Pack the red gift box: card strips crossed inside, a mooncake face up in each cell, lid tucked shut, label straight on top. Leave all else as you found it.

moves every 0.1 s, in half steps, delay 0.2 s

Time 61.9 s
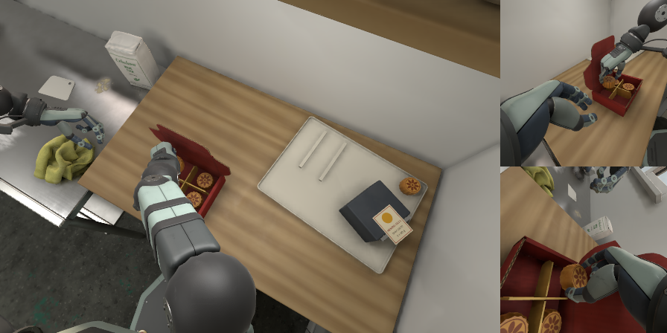C569 R444659311513598513449496586029t513510604i512567605m505537555r492535549e487571239 L396642319539577449420500440016t512475604i520447605m505447606r492466555e332603267

R504500498
hold
Rt499507500m500501499r500501499
hold
hold
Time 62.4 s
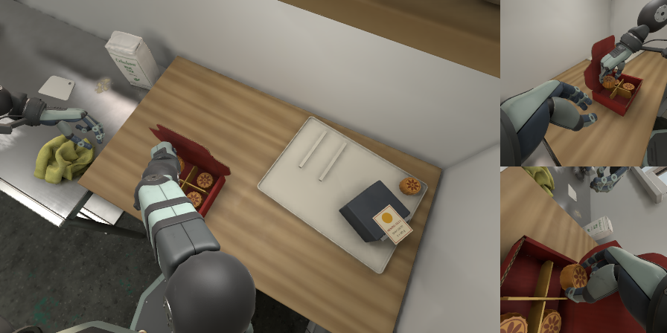C569 R444659311513598513449496586029t513510604i512567605m505537555r492535549e487571240 L396642319539577449420500440016t512475604i520447605m505447606r492466555e332603267

R504520504
R505540511
R503546508
R502544502
R500538496
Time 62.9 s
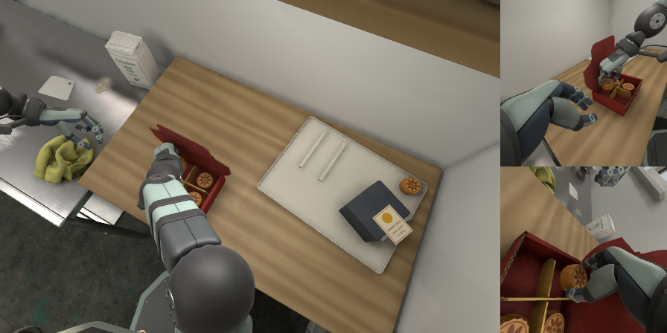C569 R445664313513598513449496586030t511510605i512567605m505538554r492536548e487574242 L396642319539577449420500440016t512475604i520447605m505447606r492466555e332603267

R500532496
R502528496
R502522498
R500512498
R500502498
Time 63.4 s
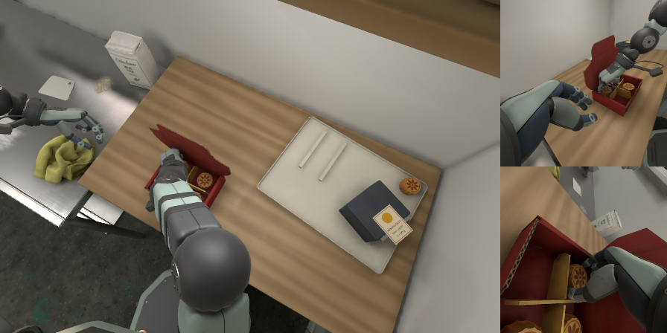C569 R445674313513598513449496586030t511510605i512567605m505538554r492536548e486579247 L396642319539577449420500440016t512475604i520447605m505447606r492466555e332603267

hold
hold
Rt501507499
hold
R502496496
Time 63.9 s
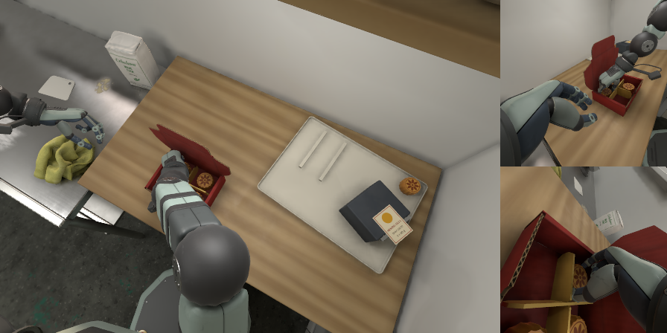C569 R445676313513598513449496586030t511510605i512567605m505538554r492536548e485580248 L396642319539577449420500440016t512475604i520447605m505447606r492466555e332603267

hold
R502498498
R502498498
hold
Rt501505500i501495500
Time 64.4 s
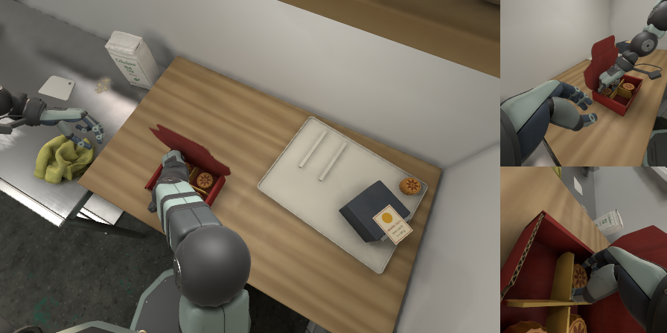C569 R445676313513598513449496586030t512510604i512567605m505538554r492536548e486580248 L396642319539577449420500440016t512475604i520447605m505447606r492466555e332603267

Rt500502500i500498500
Rt500499500i500501500
hold
Rt500499500i500501500
Rt500499500i500501500
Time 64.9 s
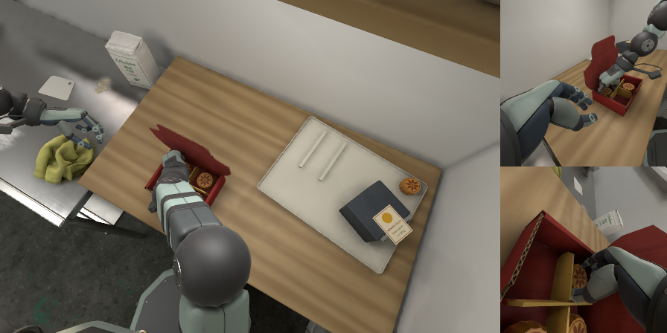C569 R445676313513598513449496586032t512509604i512569605m505538554r492536548e486580248 L396642319539577449420500440016t512475604i520447605m505447606r492466555e332603267

R500494498t500498500i500502500
R500464496
R503432492
R506408477500504498500t501500500m500499504r500499503e513448455
R512396459502506496500m500499506r500498505
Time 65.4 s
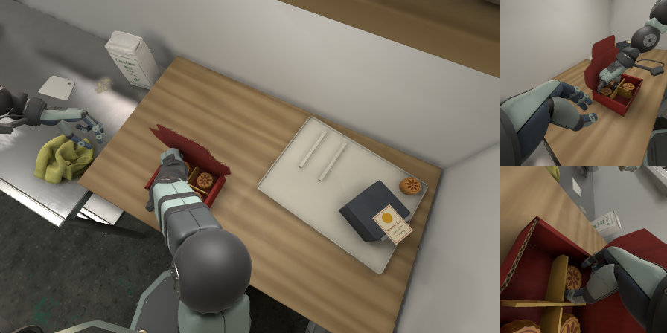C569 R445673313513598513449496586034t512507604i512570605m505538554r492536548e486578246 L396642320539577449420500440016t512475604i520447605m505447606r492466555e332603267

R526398444505510492500m500499506r500498506
R540404440507514491500m500500504
R550408443507516493500m500500503r500500503
R562408446507518493500
R571414453507518495500e556480429
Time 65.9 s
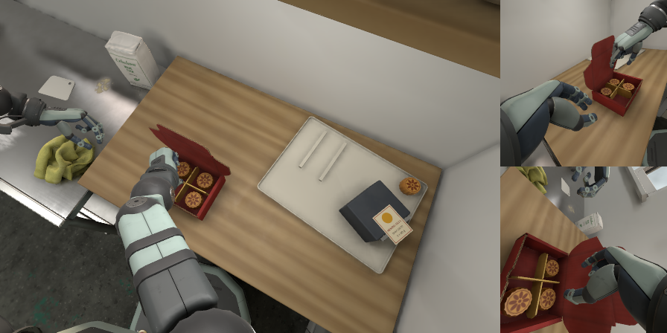C569 R452644301519597516456494590034t513507604i512571605m505537561r492534554e489561227 L396642319539577449420500440016t512475604i520447605m505447606r492466555e332603267

R579418458507518495500e588504451
R592428467507520495500e596520466
R599436476506522497500e591530475
R606446483506522499500e590540485
R614456488506522499500e582542486
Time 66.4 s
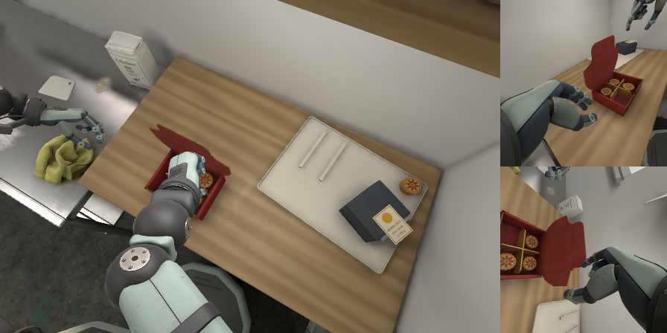C569 R473622290527595518473489596034t513507604i512571605m505536562r492534555e507557208 L396642319539577449420500440016t512475604i520447605m505447606r492466555e332603267

R619468494506522499500e565536479
R621478501504522500500
R622488505504522502500
R622496509504522502500
R622508511504520504500
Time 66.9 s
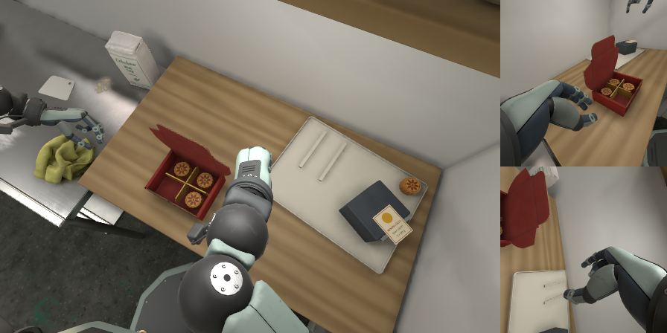C569 R505613288530594517493485599034t513507604i512571605m505536562r492534555e528567201 L396642319539577449420500440016t512475604i520447605m505447606r492466555e332603267

R619516513503520506500
R617524514501520506500
R615530516502520504500e529540507
R615534516501520506500
R613540516501520506500
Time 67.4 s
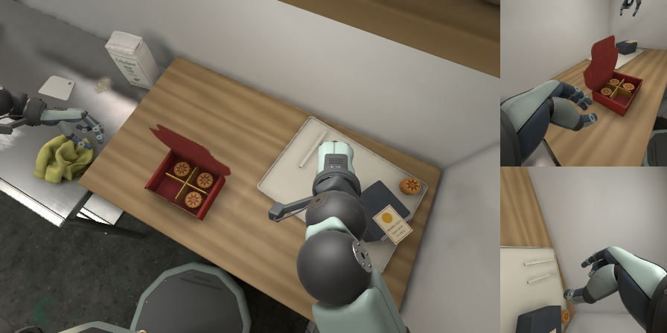C569 R538617291527595513513483598034t513507604i512571605m505536562r492534555e538577197 L396642319539577449420500440016t512475604i520447605m505447606r492466555e332603267

R609546513499518506500
R607552513499518508500
R605556515499518508500
R603560515499518508500
R599562512497518508500
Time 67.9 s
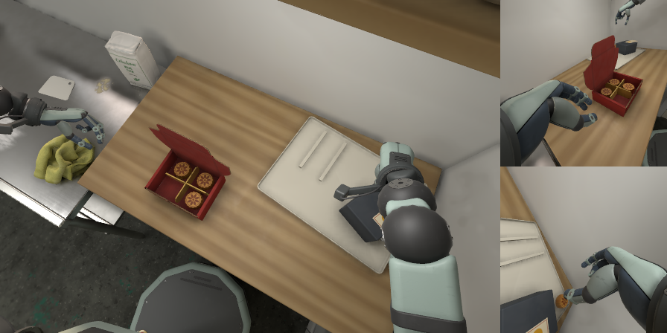C569 R568630296522597508531485594034t513507604i512571605m505536562r492534555e544586201 L396642319539577449420500440016t512475604i520447605m505447606r492466555e332603267

R595566510497518508500
R596572508497516510500
R592572508497516510500
R574562506497514506500
R554548502500512504500
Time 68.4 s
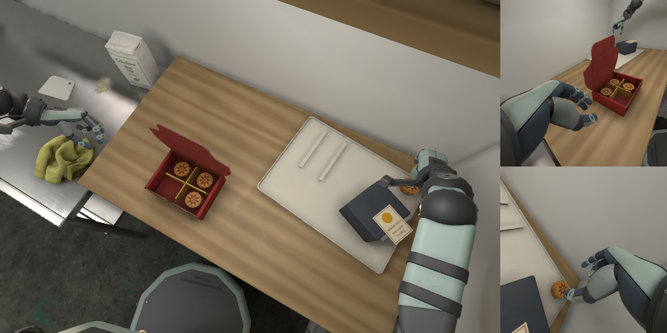C569 R595649299514599501547493588034t513507604i512571605m505536562r492534555e544595215 L396642319539577449420500440016t512475604i520447605m505447606r492466555e332603267

R548542499499510506500e475564566
R538534500498508504500
R516514502
hold
hold
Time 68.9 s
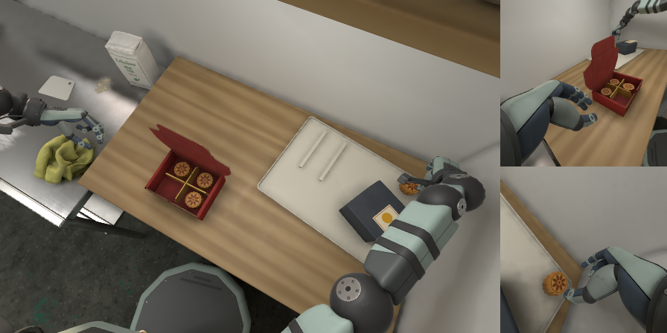C569 R609662300509600497556497583034t513507604i512571605m505536562r492534555e538611233 L396642319539577449420500440016t512475604i520447605m505447606r492466555e332603266

R497496494
hold
hold
hold
hold
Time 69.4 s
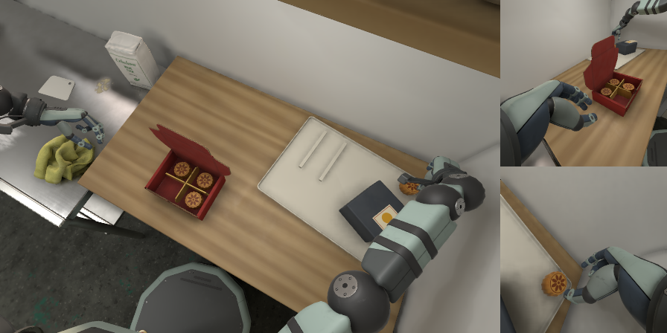C569 R610662300509600498556497583034t513507604i512571605m505536562r492534555e538613234 L396642319539577449420500440016t512475604i520447605m505447606r492466555e332603266

R494498495
R492498495
hold
hold
hold
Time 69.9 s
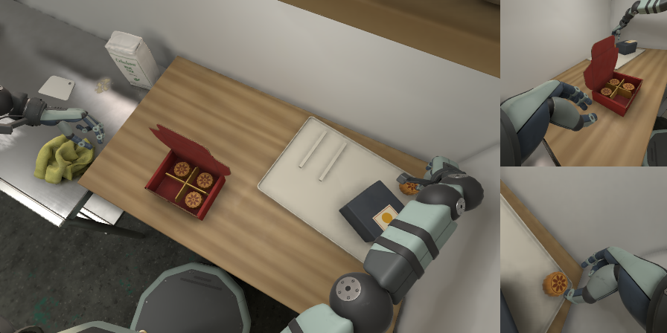C569 R609662300509600498556497583034t513507604i512571605m505536562r492534555e538612233 L396642319539577449420500440016t512475604i520447605m505447606r492466555e332603267

R499524492t500498500i500503500
R499548488t500496500i500505500
R499550488
R497542492
R496536496
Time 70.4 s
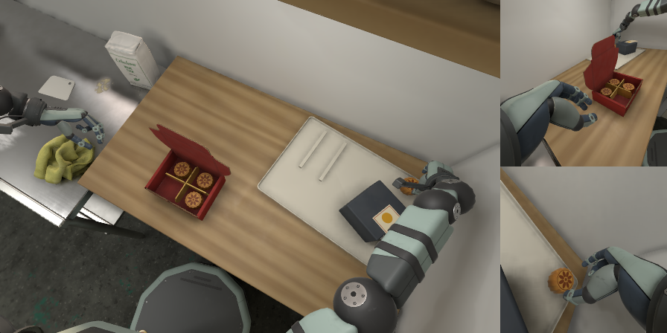C569 R609669299509600497556497583038t513505604i512574605m505536562r492534555e540612231 L396642319539577449420500440016t512475604i520447605m505447606r492466555e332603267

R498532496
R496518498
hold
hold
hold
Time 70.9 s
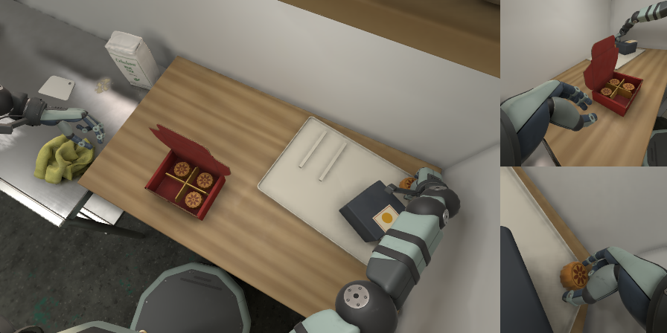C569 R609677298509600498556497583040t513503604i512576605m505536562r492534555e542616230 L396642319539577449420500440016t512475604i520447605m505447606r492466555e332603267

hold
R498498498
Rt500504500i500496500
Rt500506500i500495500
Ri500495500
Rt500504500i500495500
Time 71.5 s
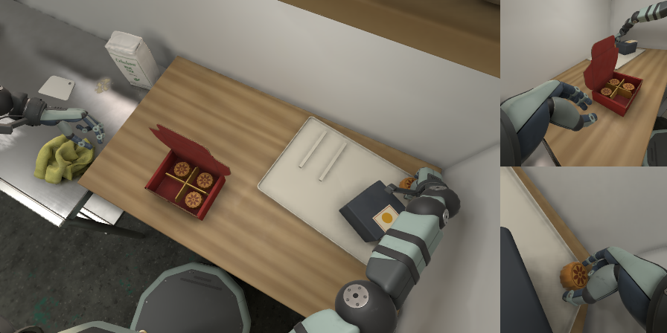C569 R609677298509600498556497583037t513505604i512574605m505536562r492534555e542616230 L396642319539577449420500440016t512475604i520447605m505447606r492466555e332603267

Rt500503500i500495500
Rt500499500i500499500
Rt500503500i500496500
Rt501507500i501493500m500500497r500500497
hold
Rt501508499i501493499
Rt500508499m500500497r500500498
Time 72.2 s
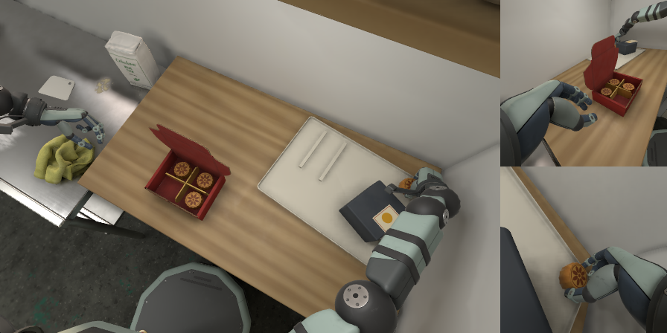C569 R609677298509600498556497583030t513509605i513568605m505537561r492534554e542616230 L396642319539577449420500440016t512475604i520447605m505447606r492466555e332603267

Ri500493499r500500498
Rm500500497r500500498
R496478496
R496446496m500500498r500501498
R496422496
R496416498
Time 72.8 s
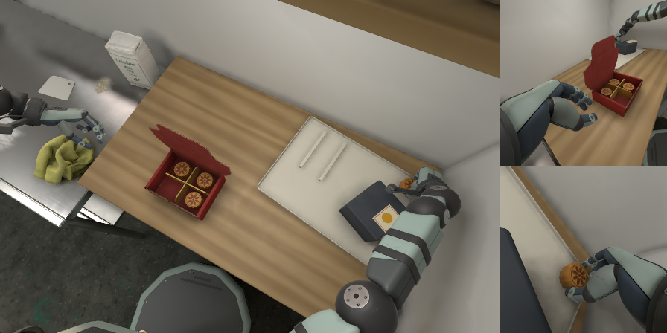C569 R609675298509600498556497583029t513511604i512568605m505537556r492534550e542615230 L396642319539577449420500440016t512475604i520447605m505447606r492466555e332603266

R474422497500496502500e492460497
R436432497498490504500
R402442494496484504500
R386450490496480504500
R381460487495480506500
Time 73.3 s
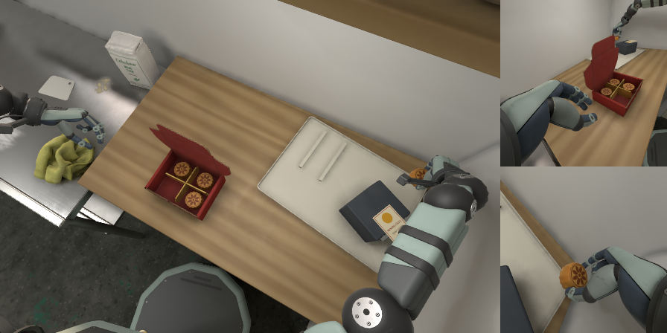C569 R603655299508600497553498585029t513511604i512568605m505537555r492535549e541602226 L396642320539577449420500440016t512475604i520447605m505447606r492466555e332603267

R375466487495478506500
R375472485495478506500
R377476481495480506500e501484468
R376478479497480506500
R376482479497478506500
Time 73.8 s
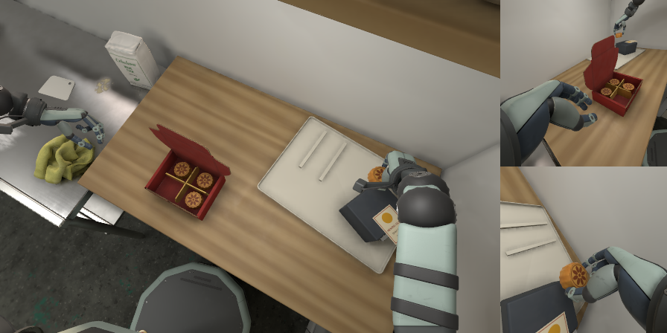C569 R570645296505600495535503593029t513511604i512568605m505537555r492535549e543588209 L396642319539577449420500440016t512475604i520447605m505447606r492466555e332603267

R376488479497478506500e499492490
R376492479499480506500e498494496
R376496479500480504500e494490501
R374498479500478504500
R375500481502478504500
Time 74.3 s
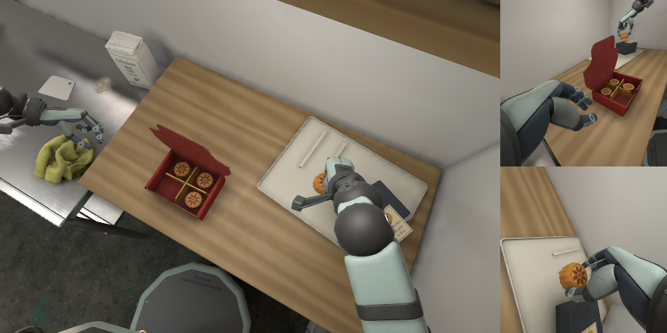C569 R536641290502600494516506599029t513511604i512568605m505537555r492535549e543585203 L396642319539577449420500440016t512475604i520447605m505447606r492466555e332603267

R375504483502478502500
R373510485502478502500
R372516489502478502500
R376518493504480500500
R376522497504478500500
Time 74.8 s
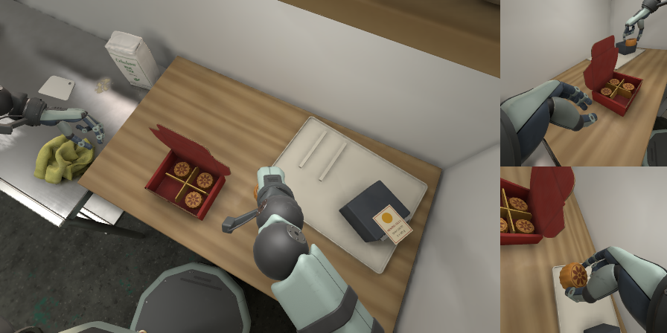C569 R501642286502600496495505600029t513511604i512568605m505537555r492535549e538579207 L396642319539577449420500440016t512475604i520447605m505447606r492466555e332603267

R377526501504478500500
R379530507504478500500
R380532516506478499500
R383534524506480497500
R388536531506480497500e411516577
